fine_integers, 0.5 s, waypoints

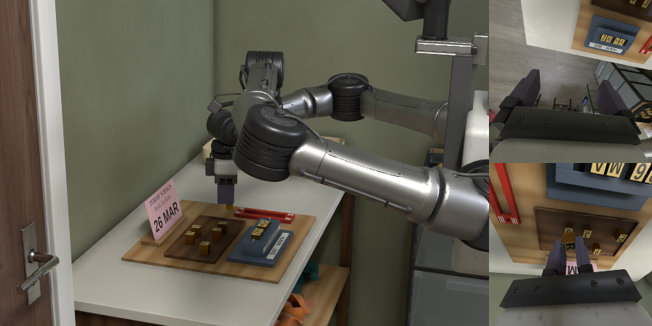R 620 -200 110, 1 0 -100, -29 96 0, 19. L 479 3 297, 0 0 -100, 0 -100 0, 94. Camera 91 1529 815, 25 -91 -32, -96 -27 1
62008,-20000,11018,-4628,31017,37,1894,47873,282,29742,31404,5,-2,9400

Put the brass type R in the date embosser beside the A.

56310,-20514,11032,11605,29204,22,946,47897,276,29731,31410,6,4,9400
